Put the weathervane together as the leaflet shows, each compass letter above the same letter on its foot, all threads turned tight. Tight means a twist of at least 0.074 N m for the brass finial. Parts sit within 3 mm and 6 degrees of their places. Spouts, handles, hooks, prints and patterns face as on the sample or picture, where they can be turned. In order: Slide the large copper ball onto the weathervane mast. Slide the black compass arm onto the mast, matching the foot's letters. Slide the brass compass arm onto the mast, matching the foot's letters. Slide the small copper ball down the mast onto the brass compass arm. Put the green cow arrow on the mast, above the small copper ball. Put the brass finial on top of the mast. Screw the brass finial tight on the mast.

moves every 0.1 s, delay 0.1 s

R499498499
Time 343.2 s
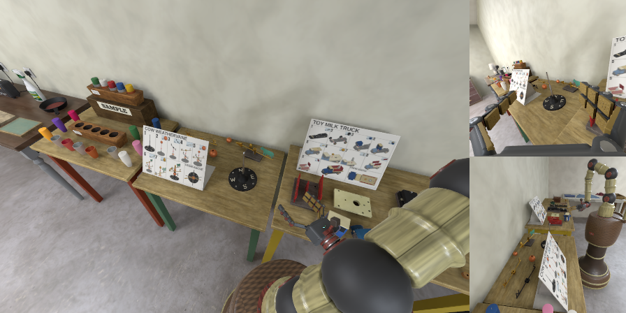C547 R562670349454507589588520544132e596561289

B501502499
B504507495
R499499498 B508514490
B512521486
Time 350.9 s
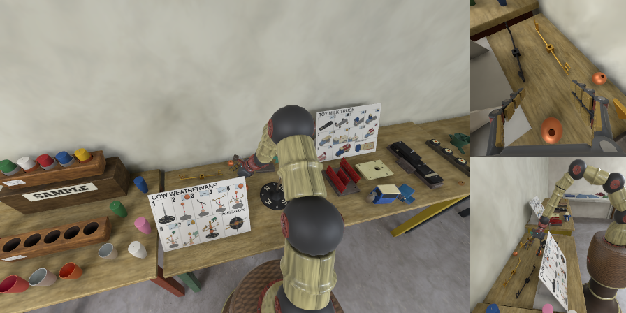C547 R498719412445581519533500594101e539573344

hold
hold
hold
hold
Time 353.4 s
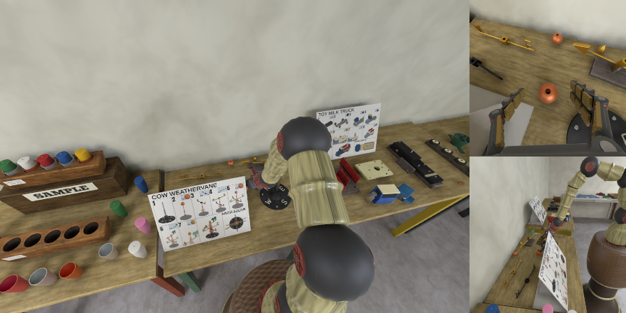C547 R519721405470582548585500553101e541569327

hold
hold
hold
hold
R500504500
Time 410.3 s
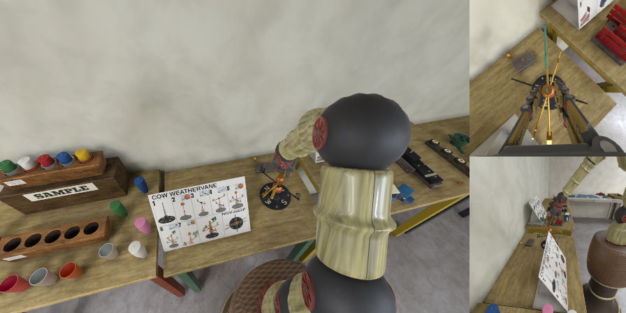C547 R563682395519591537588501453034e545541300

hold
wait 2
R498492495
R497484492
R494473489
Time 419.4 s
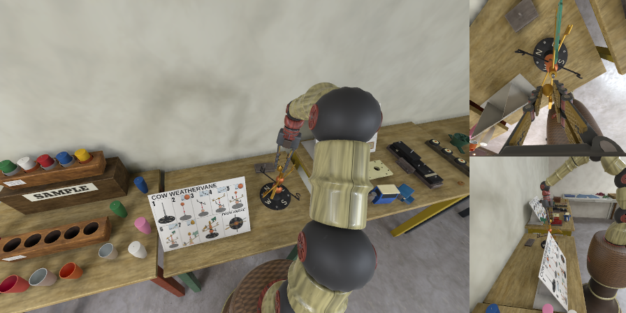C547 R559671394491597480592501462023e551548319

hold
hold
hold
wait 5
R504499503
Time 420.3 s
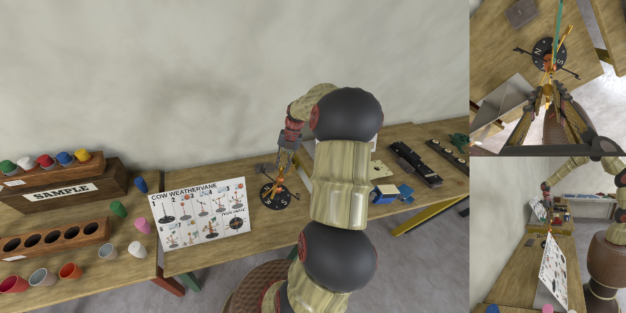C547 R560671393491597479593501464023e551548319

R509500508
R510502510
R508504507
R504504503
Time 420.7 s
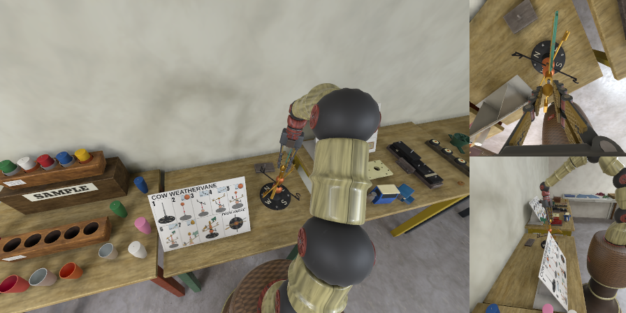C547 R563672396491597479593501464023e553550322

R500504499501499499500
R498505498
R499505498
R500503499
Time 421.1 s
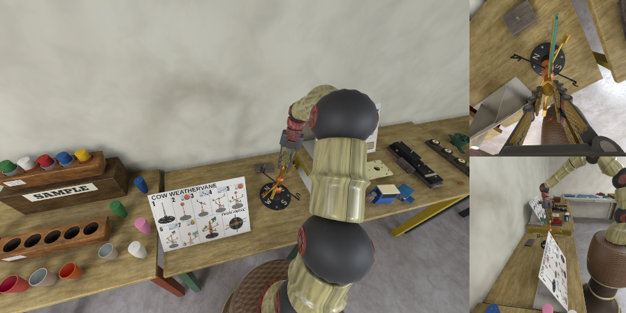C547 R564675397492598480594500465023e553551323

hold
hold
R500499498500515500500
R501499498500530500500
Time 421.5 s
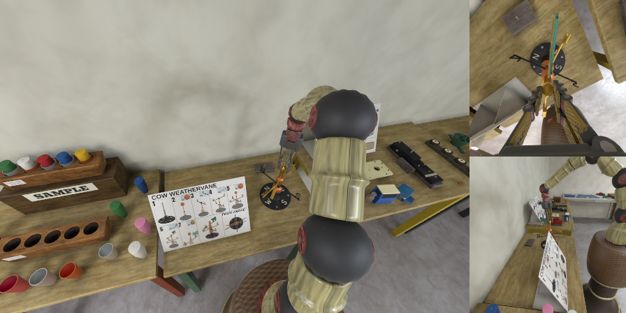C547 R564676397491598480591500458023e554552323

R501499498500543500500
R501499497500551500500
R501499497500556500500
R501499497500557500500
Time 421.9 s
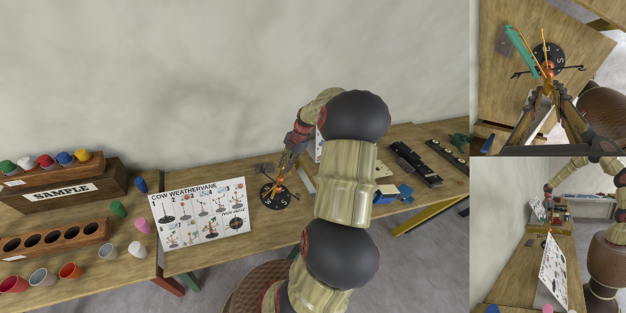C547 R564676397480598491543501410023e556549319

R501499497500556500500
R500499497499556500500
R500499497499556500500
R499499497499556500500
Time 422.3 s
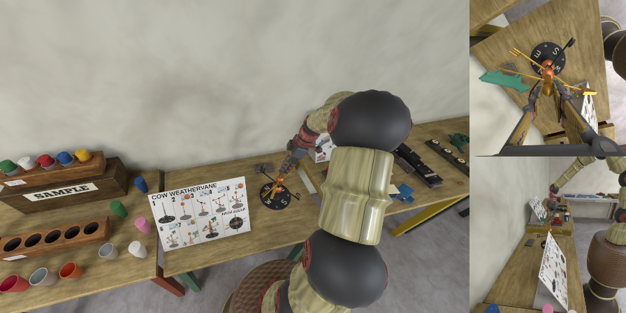C547 R565676396479597507473501404023e556546313

R499498497499555500500
R499498497499553501500
R499498498500549501500
R499498498500545501500
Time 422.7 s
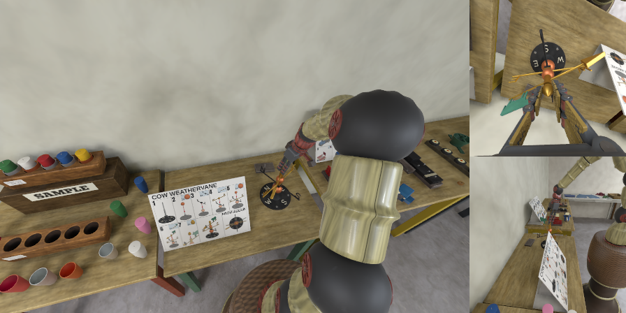C547 R564676396492598520410501457023e552541303

R499498498500543502500
R499498498500542502500
R499498499500542502500
R498499499500543502500
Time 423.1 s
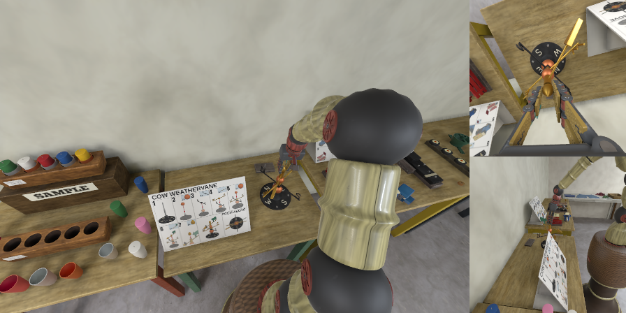C547 R564676395505598521401501517023e548540302

R499499499500543503500
R499499499500544503500
R498499500500546502500
R498499499501548501500
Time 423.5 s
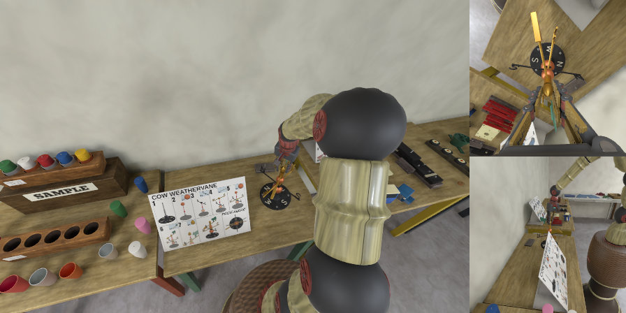C547 R563676395515598515425501566023e546541304

R499499500501551501500
R499499500501554501500
R499499500501556501500
R500499500500557501500
